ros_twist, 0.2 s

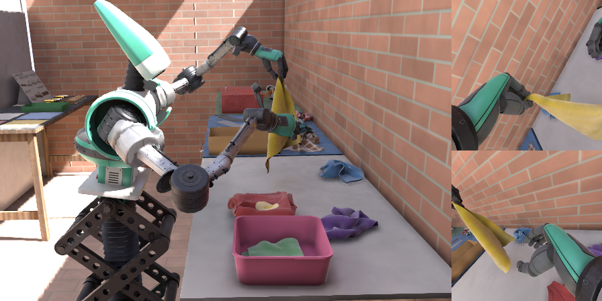R 530 32 266, -5 85 -52, 99 11 8, 45, tips 15 17 124, 21 77 125, 4 77 126, -12 78 122, -28 80 109. L 555 245 410, 35 17 -92, -87 43 -25, 0, tips 16 -42 125, 22 -53 126, 3 -48 124, -12 -47 122, -28 -49 110. Base. Camera 348 -1437 600, 0 96 -27, 100 0 -2

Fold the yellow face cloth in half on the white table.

right_twist: {linear: {x: 0.001, y: 0.001, z: -0.002}, angular: {x: 0.00, y: 0.00, z: 0.00}}
right_gripper: {position: 0.045}
right_thumb: {thumb_x: 0.000, thumb_y: 0.000, thumb_z: 0.000}
right_index: {index_x: 0.000, index_y: 0.000, index_z: 0.000}
right_middle: {middle_x: 0.000, middle_y: 0.000, middle_z: 0.000}
right_ring: {ring_x: 0.000, ring_y: 0.000, ring_z: 0.000}
right_little: {little_x: 0.000, little_y: 0.000, little_z: 0.000}
left_twist: {linear: {x: 0.001, y: 0.001, z: 0.002}, angular: {x: 0.00, y: 0.00, z: 0.00}}
left_gripper: {position: 0.000}
left_thumb: {thumb_x: 0.000, thumb_y: 0.000, thumb_z: 0.000}
left_index: {index_x: 0.000, index_y: 0.000, index_z: 0.000}
left_middle: {middle_x: 0.000, middle_y: 0.000, middle_z: 0.000}
left_ring: {ring_x: 0.000, ring_y: 0.000, ring_z: 0.000}
left_little: {little_x: 0.000, little_y: 0.000, little_z: 0.000}
cmd_vel: {linear: {x: 0.000, y: 0.000}, angular: {z: 0.00}}
